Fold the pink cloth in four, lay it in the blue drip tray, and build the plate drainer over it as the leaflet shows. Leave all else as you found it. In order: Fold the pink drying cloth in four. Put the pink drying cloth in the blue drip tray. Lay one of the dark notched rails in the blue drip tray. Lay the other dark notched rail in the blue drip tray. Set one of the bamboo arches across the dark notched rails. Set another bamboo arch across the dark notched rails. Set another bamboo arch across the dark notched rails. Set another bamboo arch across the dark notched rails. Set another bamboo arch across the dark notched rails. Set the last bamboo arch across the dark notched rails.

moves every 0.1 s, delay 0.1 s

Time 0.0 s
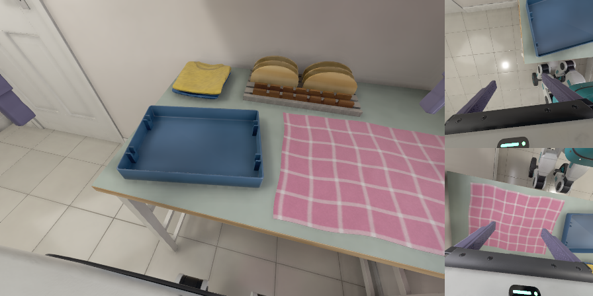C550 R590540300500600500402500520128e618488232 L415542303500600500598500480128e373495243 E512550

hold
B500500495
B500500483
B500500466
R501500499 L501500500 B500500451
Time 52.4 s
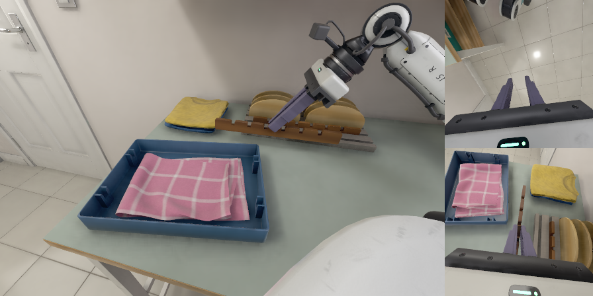C538 R527562352445582513523499597009e615544305 L381561238492598518460514409035e385525156 E463538

R451490485500498500500
R451490484500497500500
R451491484500496500500
R452493483499495499500e471462521
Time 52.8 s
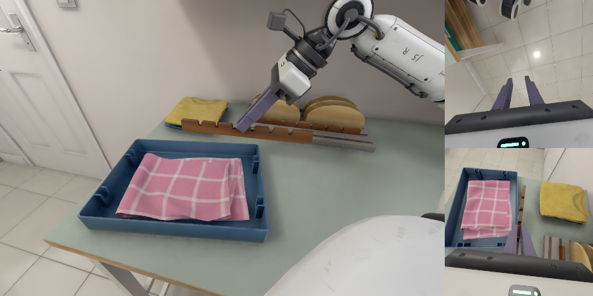C538 R506558345445583511519499598009e606530315 L381561238492598518460514409035e385525156 E463538

R453494482499494498500e468461519
R456496482500494498500e467465516
R461500484499494498500
R474507490499496499500
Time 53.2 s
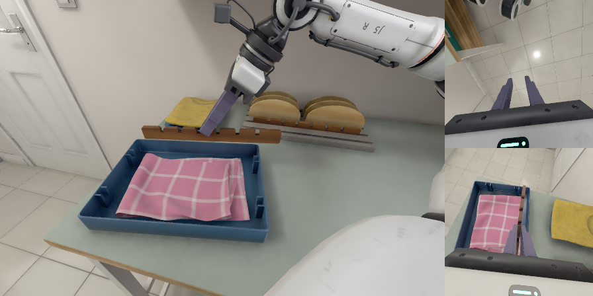C538 R486556337448585506510500599009e592514322 L381562238492598518460514409035e386525156 E463538

R487513496500498500500
R496509499
R499503500
hold
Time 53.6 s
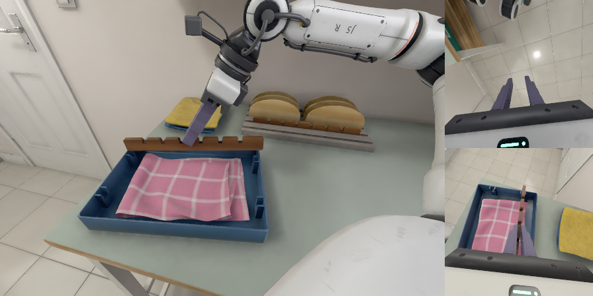C538 R481560335448586504507500600009e589514324 L381562238492598518460514409035e386525156 E463538

hold
R500506501500499500500
R499512502
R498513502
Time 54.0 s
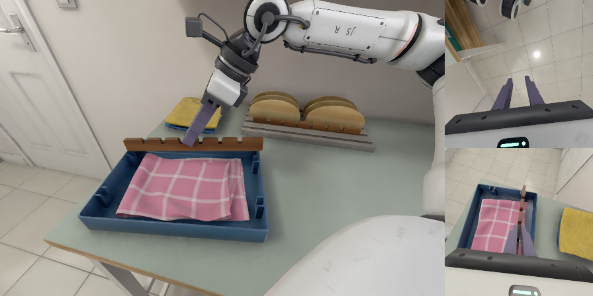C538 R481562335448586503507500600009e589515324 L381562238492598518460514409035e386525156 E463538

R497511501
R498510500500500501500
R499510500500500503500
R500509500501500505500
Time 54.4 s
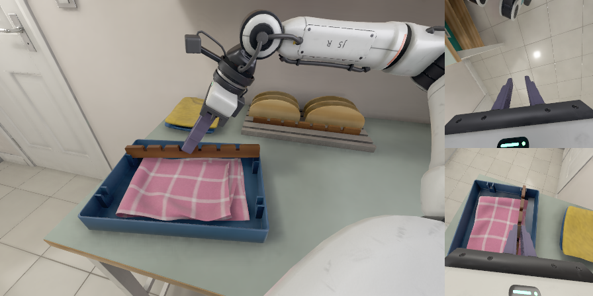C538 R480567336447585503507500600009e590517325 L381562238492598518460514409035e386525156 E463538

R501508500501500505500
hold
hold
R500502501
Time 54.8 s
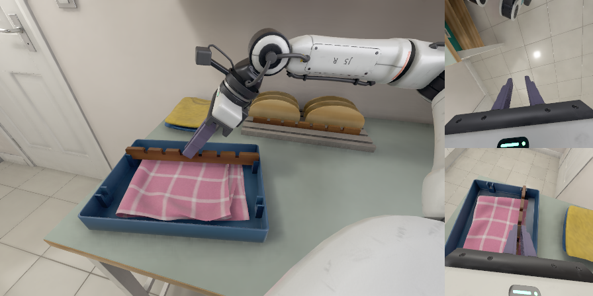C538 R480570336442582504507500600009e593520324 L381562238492598518460514409035e385525156 E463538

hold
R500500500500500500500
hold
hold
hold
R500500500500500500514
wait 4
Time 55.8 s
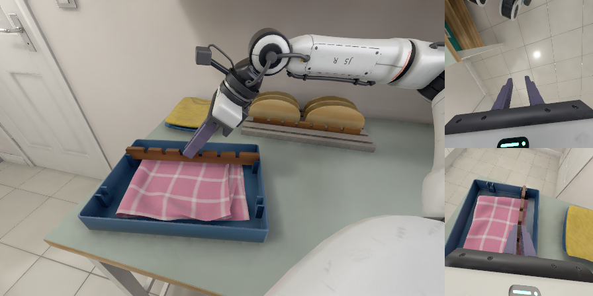C538 R480570336443582504507500600024e593520324 L381562238492598518460514409035e386525156 E463538

hold
hold
R500490500
R501479501
R511477506500500499500
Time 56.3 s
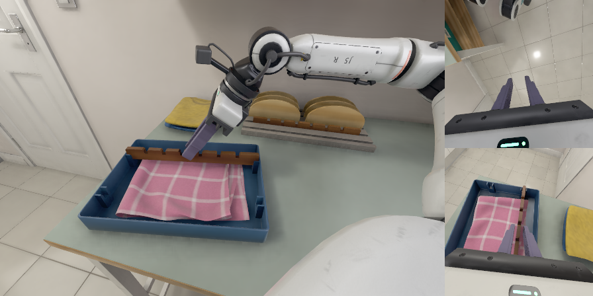C538 R480566336442582504507500600023e593519323 L381562238492598518460514409035e386525156 E463538

R524483512500501499500
R536492518500502500500
R543502522500503500500
R546506523500503500500
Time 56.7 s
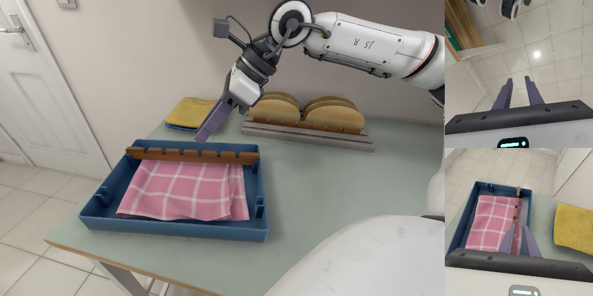C538 R492561342443582505509500600023e602527318 L381562238492598518460514409035e386525156 E463538

R546506523499503499500
R546505523499503499500
R547503524500503499500
R547503524500503499500
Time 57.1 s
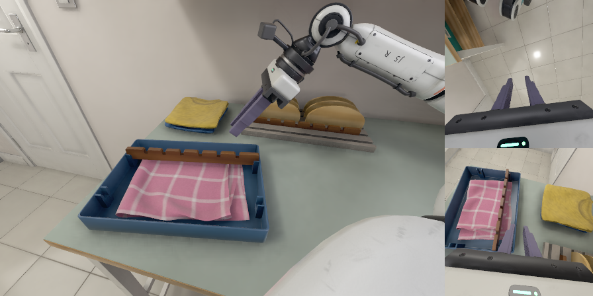C538 R513563352443582507513501599023e611537310 L381562238492598518460514409035e386525156 E463538

R547502523500503499500
R547502523500503499500e507515489
R546503524501503499500e505515491
R546504525500503499500
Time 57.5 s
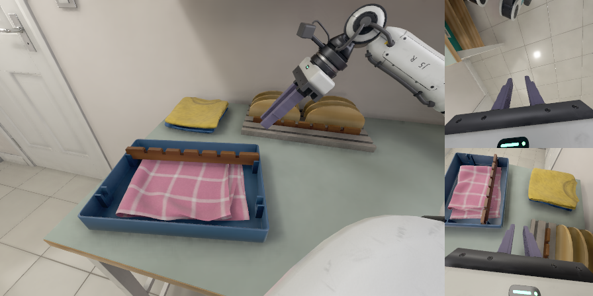C538 R534563362443582510518500598023e615544305 L381561238492598518460514409035e385525156 E463538

R546504524500503499500
R545506523500503499500
R543506523501503499500
R536505519
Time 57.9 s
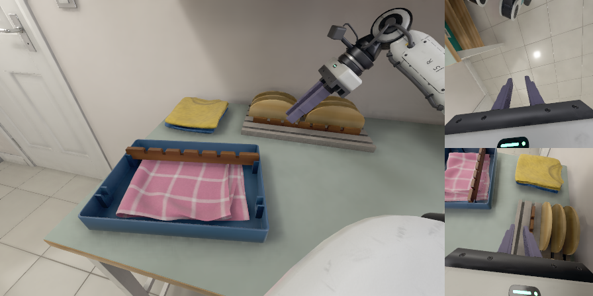C538 R554566373444582512522501598023e616546303 L381562238492598518460514409035e386525156 E463538

R526504514500502499500
R513502508
R504501503
hold
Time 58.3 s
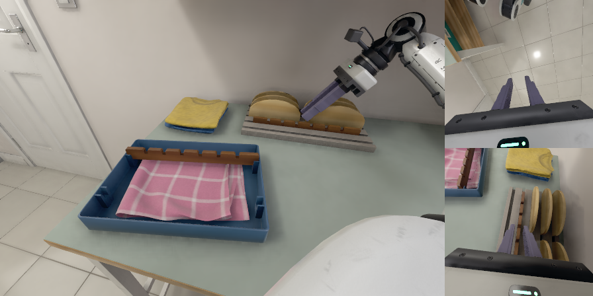C538 R563567378444582513524501597023e616545303 L381562238492598518460514409035e386525156 E463538

hold
R500507500
R500515500e501510496
R501518501e502510494
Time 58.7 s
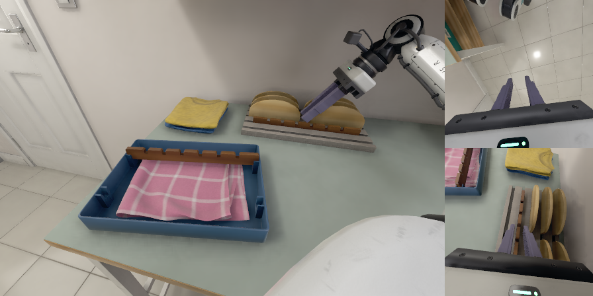C538 R563571378445582513524500597023e616547302 L381562238492598518460514409035e386525156 E463538

R500515501501501501500
R500509500
R501503500500500500500
R500500500
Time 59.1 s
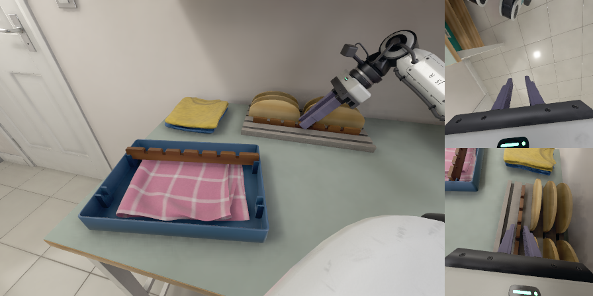C538 R563575378444582514524500597023e617549301 L381562238492598518460514409035e385525156 E463538

R500499500500500500477
hold
R500500500
hold
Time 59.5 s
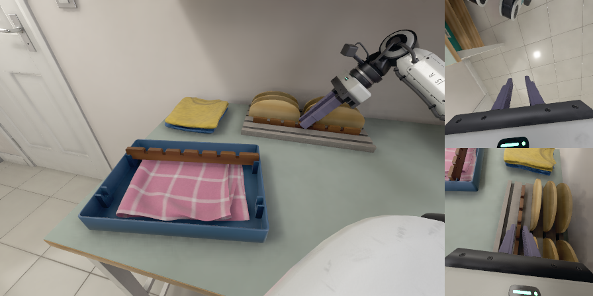C538 R563575378444582514524500597010e617548301 L381562238492598518460514409035e386525156 E463538

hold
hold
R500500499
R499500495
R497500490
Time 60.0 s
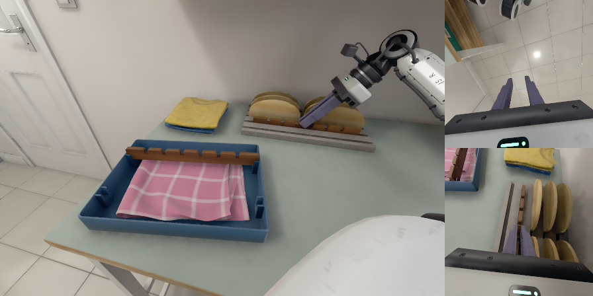C538 R563574377445582515525499597009e617549300 L381562238492598518460514409035e386525156 E463538

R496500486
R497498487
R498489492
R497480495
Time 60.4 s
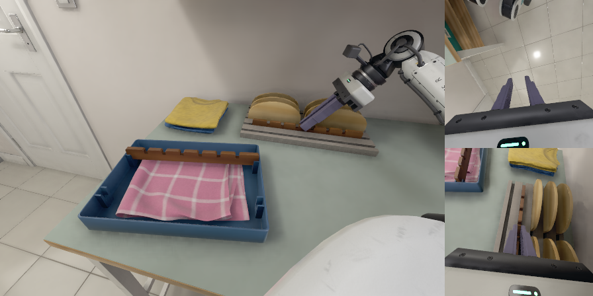C538 R562573373444582515525499597010e618551298 L381562238492598518460514409035e385525156 E463538

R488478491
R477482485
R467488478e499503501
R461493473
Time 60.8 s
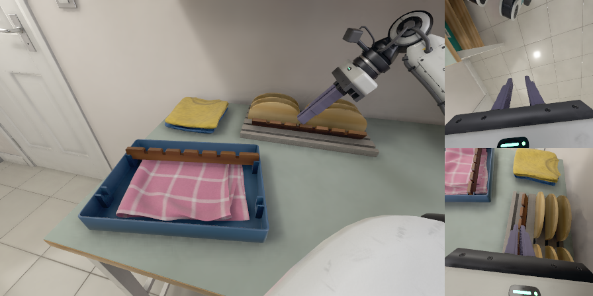C538 R553565366445582515525499597000e618550299 L381562238492598518460514409035e386525156 E463538

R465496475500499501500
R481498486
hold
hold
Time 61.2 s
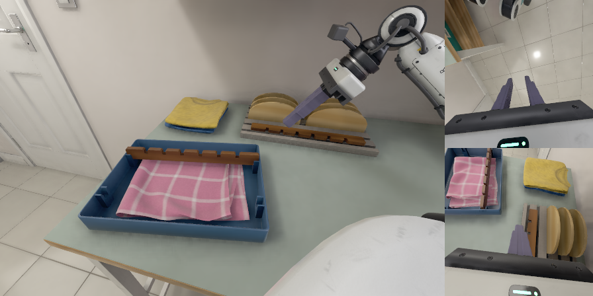C538 R543564360444582515524499597000e618550299 L381561238492598518460514409035e385525156 E463538

R506502502499500497540
R512505505498501493540
R516506507498501491540
R519507507497500490540
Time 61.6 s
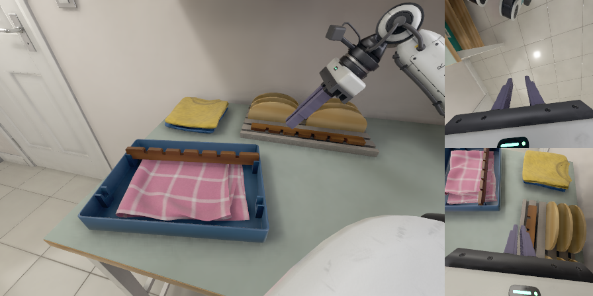C538 R548565361452587513525499597029e617547301 L381562238492598518460514409035e386525156 E463538

R520507507497500490500
R520507508497501490500
R519507508497501490500
R519507507498501490500
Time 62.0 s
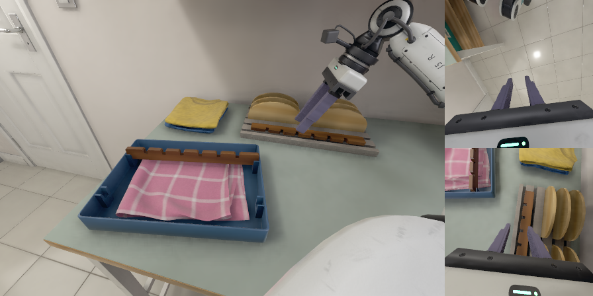C538 R557568365465593509525500597048e615543304 L381561238492598518460514409035e386525156 E463538

R516505506498501491500
R512503505498500493500
R507502503499500496500
hold
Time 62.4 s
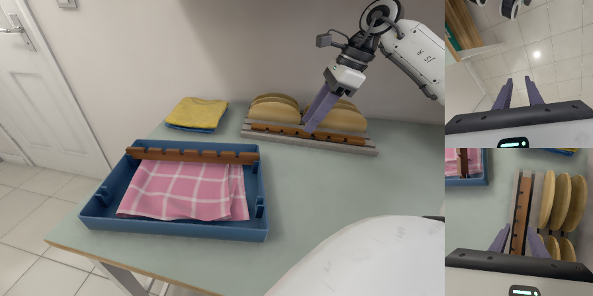C538 R562570367475597506526501597048e614541306 L381562238492598518460514409035e386525156 E463538

hold
R500500500
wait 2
R500506501
R500512501
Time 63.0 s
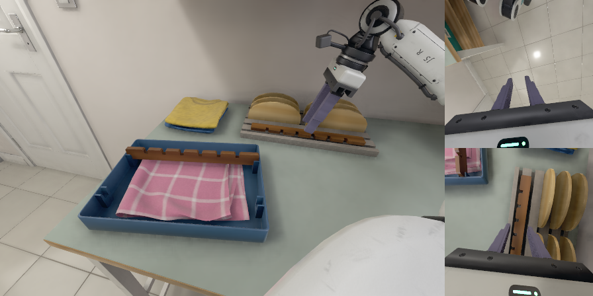C538 R562571367475597507526500597048e614541306 L381562238492598518460514409035e386525156 E463538

R501514501
R500513501
R500508500
hold
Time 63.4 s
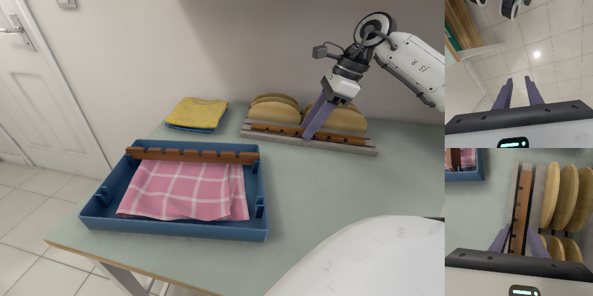C538 R562576367475597506526500597048e615542305 L381561238492598518460514409035e386525156 E463538

hold
R500499500501500500460
R500500500501500500460
R500500500500500500460
hold
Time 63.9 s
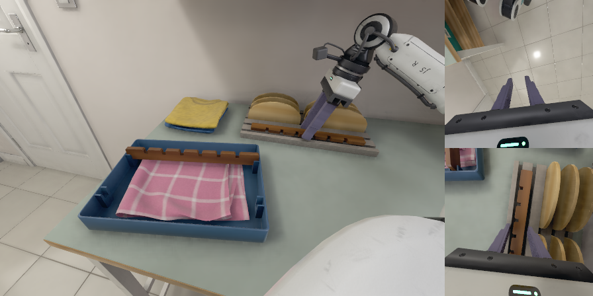C538 R562576367475597507526499597048e615543304 L381562238492598518460514409035e386525156 E463538

R500500500500500500460
R500500500500500500490
R500500500500500500490
R500500500500500500490
hold
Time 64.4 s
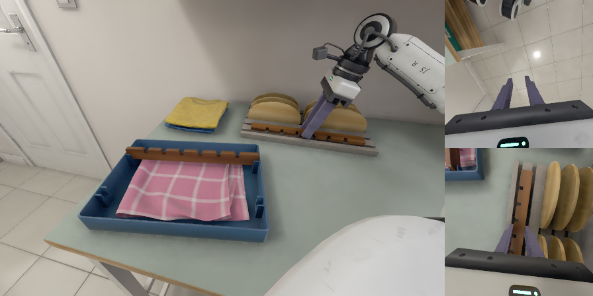C538 R562576367475597507526500597031e615543304 L381562238492598518460514409035e386525156 E463538

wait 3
R498492497 L504499506502502497500
R495484492 L508497512505503494500
R486485484502500502500 L512496518508505492500
R477491477503501503500e503509494 L515495523510507490500
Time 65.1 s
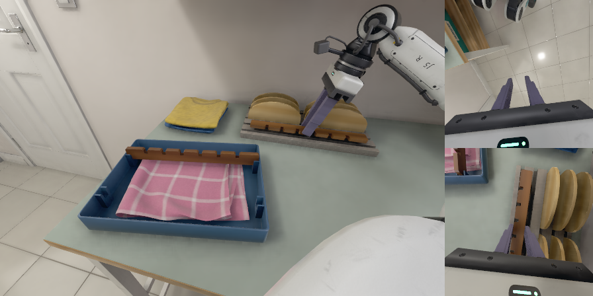C538 R559571363474596509526498596031e616543304 L384560242500597525458523412035e385525157 E463538

R469494472503501504500e502508496 L517494524511507489500
R463494470502499504500e500504499 L517493525512507488500
R460492471501496503500 L517492525512507488500
R457489474501494502500 L517493524511507488500
